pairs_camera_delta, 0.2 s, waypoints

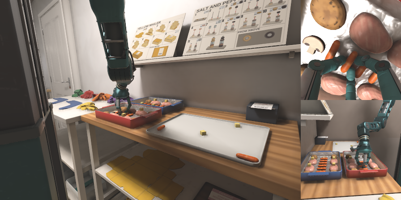R -169 75 940, 5 98 19, 72 10 -69, 18, tips 0 -20 153, 14 8 152, -14 8 152. Base. Camera 270, -5 -98 -19

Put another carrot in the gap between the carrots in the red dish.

position x=+0 y=+0 z=+0 rotation rx=+0.1 ry=+0.0 rz=+0.0 grip=+1 thumb thumb_x=+0 thumb_y=-1 thumb_z=+0 index index_x=+1 index_y=+1 index_z=+0 middle middle_x=-1 middle_y=+1 middle_z=+0 | base forward=+0 left=+0 turn_left=+0.0
